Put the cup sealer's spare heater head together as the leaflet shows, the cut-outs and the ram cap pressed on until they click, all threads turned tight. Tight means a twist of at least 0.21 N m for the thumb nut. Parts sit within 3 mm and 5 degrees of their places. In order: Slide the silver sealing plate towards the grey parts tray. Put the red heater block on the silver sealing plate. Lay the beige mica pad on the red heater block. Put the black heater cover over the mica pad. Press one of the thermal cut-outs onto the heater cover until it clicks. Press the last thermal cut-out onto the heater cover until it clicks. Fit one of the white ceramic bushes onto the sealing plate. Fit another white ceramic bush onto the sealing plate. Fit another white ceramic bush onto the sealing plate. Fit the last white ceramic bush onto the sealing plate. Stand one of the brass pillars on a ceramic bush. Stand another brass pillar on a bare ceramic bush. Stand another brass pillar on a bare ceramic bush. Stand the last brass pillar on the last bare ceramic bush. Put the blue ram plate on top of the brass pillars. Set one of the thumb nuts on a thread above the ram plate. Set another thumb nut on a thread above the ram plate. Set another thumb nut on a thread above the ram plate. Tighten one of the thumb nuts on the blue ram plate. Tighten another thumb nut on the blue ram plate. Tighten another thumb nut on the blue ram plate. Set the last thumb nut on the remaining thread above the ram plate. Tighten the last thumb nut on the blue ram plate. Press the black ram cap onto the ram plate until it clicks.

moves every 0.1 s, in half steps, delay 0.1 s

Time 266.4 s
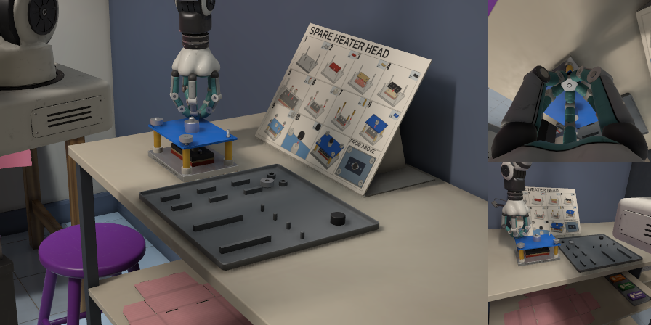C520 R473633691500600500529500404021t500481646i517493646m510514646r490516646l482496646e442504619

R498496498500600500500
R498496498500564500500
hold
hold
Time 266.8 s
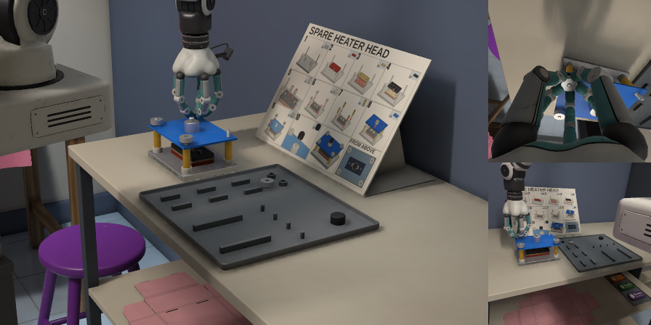C520 R473633691500600500482500402021t500481646i517493646m510514646r490516646l482495646e442504619

R498496498502500500500
hold
hold
R498496498500498500500t499508496i489506494m493490494r504490495l510503495
R498496498500492500500t500503499i496502498m498497498r502497498l503501498
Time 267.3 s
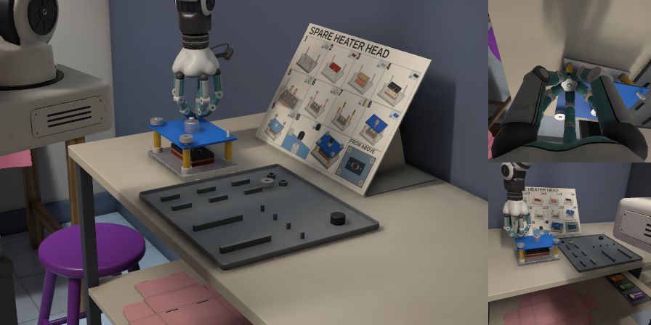C520 R473633691500600500481500402021t500481646i518493646m510514646r490516646l482495646e442504619

R498496498500474500500t500499500i501500500m500501500r500501500l499500500
R498496498500452500500
R498498498500424500500t500499500m501500500r499500500l499500500
R500498498500404500500i500499500r499500500
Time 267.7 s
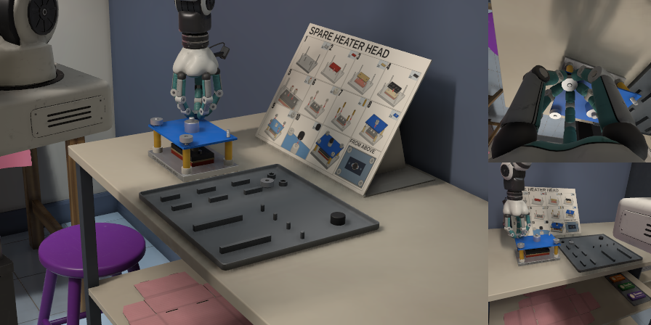C520 R473633691500600500507500400025t500479647i520493647m511517646r489517647l481495646e442504619

R500498498500394500500t500497500i502498500m502501500r498502500l497499500
R500498498500392500500i503498499m503501499r498503500l497499500
R500498498500392500500
R500498496500392500500
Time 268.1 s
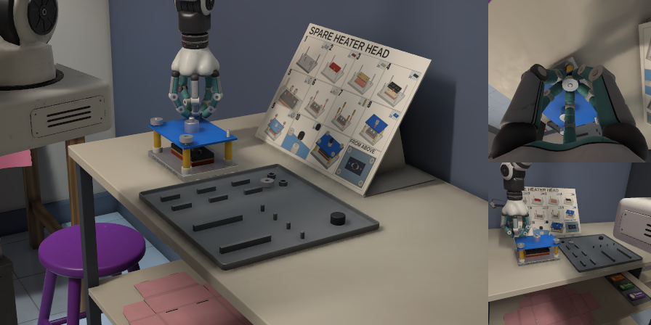C520 R473633692501600500575500434030t500476647i522491646m513518646r487519646l478494646e442504619

R500498496500390500500i501500500m501502500r499501500l498499500
R500496498500390500500t500499500i501501501r499501500
R500496498500392500500r499501500l499499500
R500498498500392500500m501501501
